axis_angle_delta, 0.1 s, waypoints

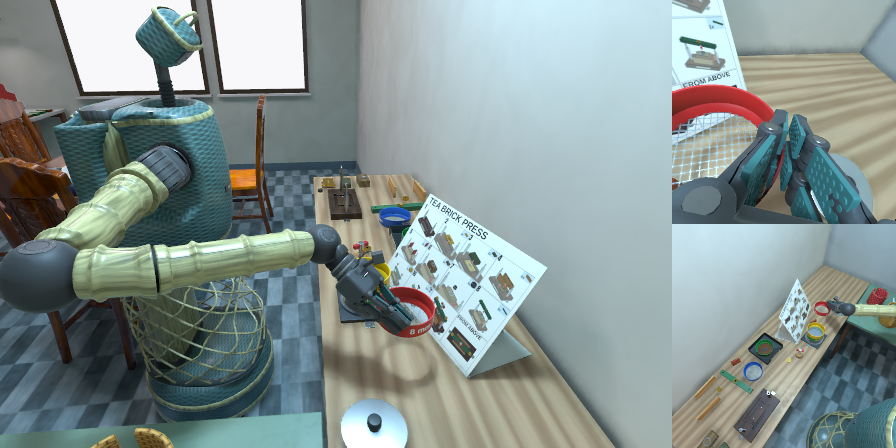R 740 -615 157, 72 -40 -57, -48 -88 0, 5. Camera 633 -1196 689, -4 89 -46, 100 4 -1

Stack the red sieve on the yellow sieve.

position: -2.6 6.8 2.8; rotation: 0.33 -0.14 -0.93 0.9; gripper: 0.0
